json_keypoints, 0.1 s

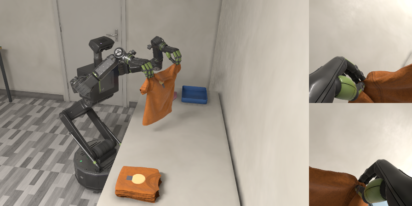R 619 -144 1242, 57 8 -82, 81 12 58, 0, tips 16 45 122, 16 59 126, 4 55 125, -12 52 122, -27 53 109. L 618 143 1241, 57 -8 -82, -81 11 -58, 0, tips 13 -46 121, 21 -58 125, 4 -56 125, -13 -51 122, -27 -53 109. Base. Camera 1463 -1301 1827, -50 72 -47, 81 59 4
{"right": {"points": [550.1, -153.4, 1340.2, 610.9, -145.1, 1236.6, 627.0, -142.8, 1248.1], "thumb": [15.7, 44.7, 122.1], "index": [16.3, 59.4, 125.7], "middle": [4.4, 55.5, 124.6], "ring": [-12.4, 51.5, 121.9], "little": [-27.2, 53.0, 109.1]}, "left": {"points": [549.6, 152.3, 1338.8, 610.3, 144.3, 1235.1, 626.4, 142.1, 1246.7], "thumb": [13.2, -45.9, 121.2], "index": [21.3, -57.6, 125.4], "middle": [3.7, -56.1, 124.7], "ring": [-12.6, -50.9, 121.7], "little": [-27.2, -52.7, 109.2]}, "base": [0.0, 0.0, 0.000]}

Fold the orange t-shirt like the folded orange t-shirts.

{"right": {"points": [551.0, -153.3, 1339.9, 611.7, -144.9, 1236.2, 627.9, -142.6, 1247.8], "thumb": [20.2, 72.7, 106.2], "index": [19.6, 38.1, 117.2], "middle": [4.9, 47.1, 120.8], "ring": [-12.4, 52.3, 121.8]}, "left": {"points": [550.4, 152.5, 1338.4, 611.0, 144.6, 1234.6, 627.4, 142.4, 1246.3], "thumb": [19.5, -71.0, 106.9], "index": [19.6, -37.2, 116.3], "middle": [4.8, -47.5, 120.4], "ring": [-12.6, -51.7, 121.7]}, "base": [-3.7, 33.6, -0.049]}
